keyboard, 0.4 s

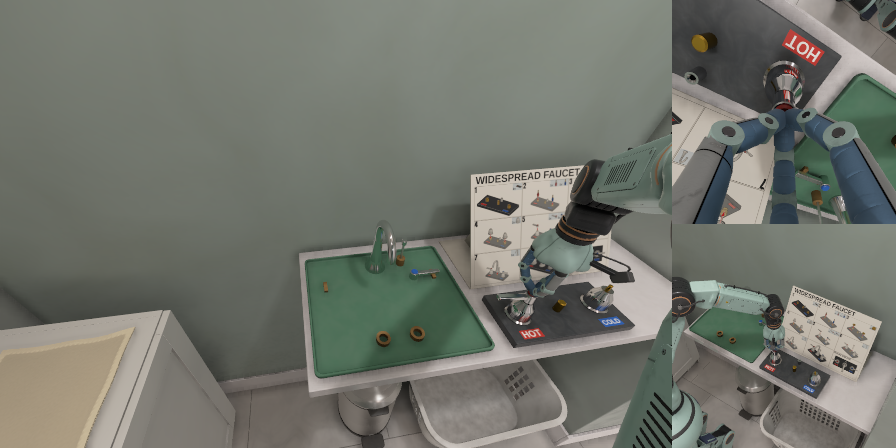R 430 481 377, 0 100 0, -99 0 -15, 0, tips 0 -5 147, 5 4 148, -6 4 146. Base. Camera 604, 0 63 78, 100 0 0

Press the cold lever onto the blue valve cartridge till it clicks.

> r2 w1 z10 thumb 0 2 -2 index -1 -1 -2 middle 2 -1 -2
